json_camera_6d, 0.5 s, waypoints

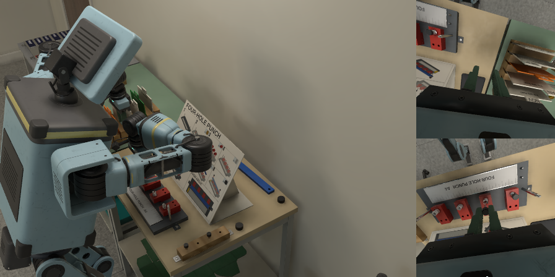R -247 114 1793, 4 80 60, -52 -50 70, 15. L -351 -72 1953, 5 79 60, -52 -50 70, 31. Base. Camera 1280, -4 -80 -60
{"right": {"position": [-0.247, 0.114, 1.793], "rotation": [-0.854, 0.339, -0.395, -0.519, -0.496, 0.696], "gripper": 0.015}, "left": {"position": [-0.351, -0.072, 1.953], "rotation": [-0.853, 0.350, -0.387, -0.519, -0.496, 0.696], "gripper": 0.031}, "base": [0.000, 0.000, 0.000]}

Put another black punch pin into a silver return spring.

{"right": {"position": [-0.247, 0.118, 1.796], "rotation": [-0.853, 0.340, -0.395, -0.520, -0.495, 0.696], "gripper": 0.000}, "left": {"position": [-0.351, -0.072, 1.952], "rotation": [-0.853, 0.350, -0.387, -0.519, -0.495, 0.696], "gripper": 0.031}, "base": [0.000, 0.000, 0.000]}
